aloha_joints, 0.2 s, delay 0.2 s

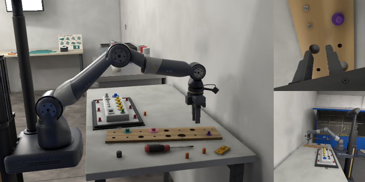R joints 6 60 39 1 79 -5, 692 -61 68, 3 1 -100, -1 -100 -1, 26. Torso joints 461. Base. Camera 237 -1196 531, 16 95 -26, 99 -17 -3
[0.100, 1.042, 0.687, 0.010, 1.379, -0.088, 0.24, 0.461, 0.000, 0.000, 0.000]

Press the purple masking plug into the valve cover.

[0.169, 1.227, 0.372, 0.011, 1.493, -0.156, 0.24, 0.461, 0.000, 0.000, 0.000]
